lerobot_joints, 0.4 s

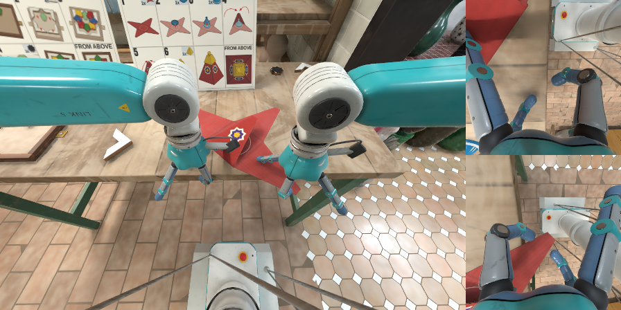R joints 44 31 -78 103 55 -89 -55, 295 -142 828, -12 -13 -98, -71 70 -1, 36, tips 0 -25 111, 96 0 109, 0 25 111, -101 0 103. L joints 45 24 -75 94 -130 85 -56, 332 92 821, -3 5 -100, -70 -71 -1, 36, tips 0 25 111, 103 0 101, 0 -25 111, -95 0 110. Torso joints 577. Base. Head 0 55. Camera 147 0 1160, 57 0 -82, 0 -100 0
{"right_j1.pos": 44.5, "right_j2.pos": 30.9, "right_j3.pos": -78.3, "right_j4.pos": 102.5, "right_j5.pos": 54.6, "right_j6.pos": -88.7, "right_j7.pos": -55.0, "right_grip.pos": 29, "right_thumb_x.pos": 0.0, "right_thumb_y.pos": -24.8, "right_thumb_z.pos": 111.4, "right_index_x.pos": 96.3, "right_index_y.pos": 0.0, "right_index_z.pos": 108.5, "right_middle_x.pos": 0.0, "right_middle_y.pos": 24.6, "right_middle_z.pos": 111.2, "right_ring_x.pos": -101.4, "right_ring_y.pos": 0.0, "right_ring_z.pos": 103.0, "left_j1.pos": 44.6, "left_j2.pos": 23.9, "left_j3.pos": -75.4, "left_j4.pos": 94.5, "left_j5.pos": -130.4, "left_j6.pos": 85.0, "left_j7.pos": -56.5, "left_grip.pos": 29, "left_thumb_x.pos": 0.0, "left_thumb_y.pos": 25.0, "left_thumb_z.pos": 111.4, "left_index_x.pos": 102.9, "left_index_y.pos": 0.0, "left_index_z.pos": 101.4, "left_middle_x.pos": 0.0, "left_middle_y.pos": -24.6, "left_middle_z.pos": 111.1, "left_ring_x.pos": -94.9, "left_ring_y.pos": 0.0, "left_ring_z.pos": 109.8, "t1.pos": 576.8, "forward.pos": 0.0, "left.pos": 0.0, "turn_left.pos": 0.0, "pan.pos": -0.1, "tilt.pos": 54.9}

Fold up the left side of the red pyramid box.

{"right_j1.pos": 44.8, "right_j2.pos": 30.3, "right_j3.pos": -78.3, "right_j4.pos": 101.4, "right_j5.pos": 55.4, "right_j6.pos": -89.2, "right_j7.pos": -55.4, "right_grip.pos": 29, "right_thumb_x.pos": 0.0, "right_thumb_y.pos": -25.5, "right_thumb_z.pos": 111.5, "right_index_x.pos": 96.4, "right_index_y.pos": 0.0, "right_index_z.pos": 108.8, "right_middle_x.pos": 0.0, "right_middle_y.pos": 25.2, "right_middle_z.pos": 111.5, "right_ring_x.pos": -100.1, "right_ring_y.pos": 0.0, "right_ring_z.pos": 102.4, "left_j1.pos": 44.8, "left_j2.pos": 22.7, "left_j3.pos": -75.9, "left_j4.pos": 91.7, "left_j5.pos": -129.2, "left_j6.pos": 85.5, "left_j7.pos": -57.5, "left_grip.pos": 29, "left_thumb_x.pos": 0.0, "left_thumb_y.pos": 25.0, "left_thumb_z.pos": 111.5, "left_index_x.pos": 93.9, "left_index_y.pos": 0.0, "left_index_z.pos": 108.2, "left_middle_x.pos": 0.0, "left_middle_y.pos": -24.9, "left_middle_z.pos": 111.5, "left_ring_x.pos": -96.7, "left_ring_y.pos": 0.0, "left_ring_z.pos": 108.0, "t1.pos": 576.2, "forward.pos": -0.2, "left.pos": 0.0, "turn_left.pos": 0.0, "pan.pos": -0.2, "tilt.pos": 54.9}
